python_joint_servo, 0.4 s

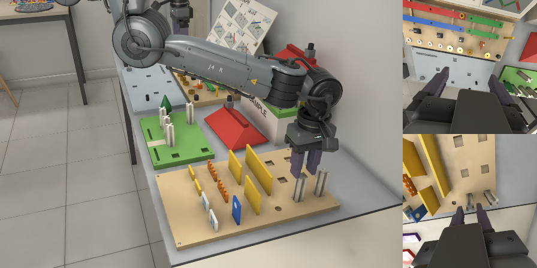R joints 3 4 24 75 -14 -79 -101, 410 -416 96, 0 0 -100, 100 0 0, 31. L joints -22 -1 5 117 6 -94 -11, 300 280 196, 0 0 -100, 0 -100 0, 94. Torso joints 686. Base. Camera 2 -941 611, 24 80 -55, 95 -30 -1
right.servo_j([0.058, 0.076, 0.427, 1.305, -0.251, -1.383, -1.756])
right.gripper.move(0.031)
left.servo_j([-0.391, -0.026, 0.083, 2.035, 0.109, -1.643, -0.196])
left.gripper.move(0.094)
torso.move(0.686)
base.move(0.000, 0.000, 0.000)

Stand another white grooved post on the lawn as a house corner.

right.servo_j([0.058, 0.078, 0.424, 1.300, -0.249, -1.376, -1.754])
